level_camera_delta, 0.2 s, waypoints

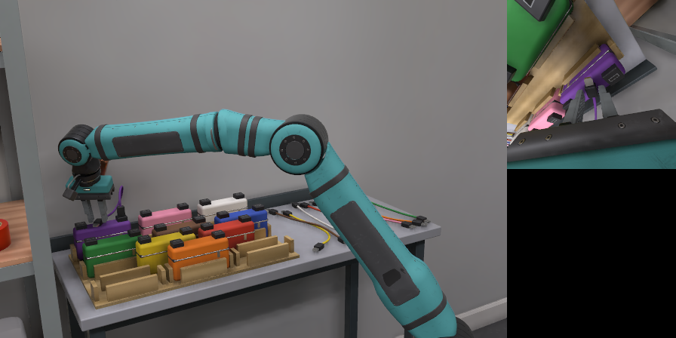R -434 529 1452, 2 96 29, -100 0 7, 27. Base. Camera 645, -1 27 96, 100 3 0

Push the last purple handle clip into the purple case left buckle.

R500505499499500500500 B500500500
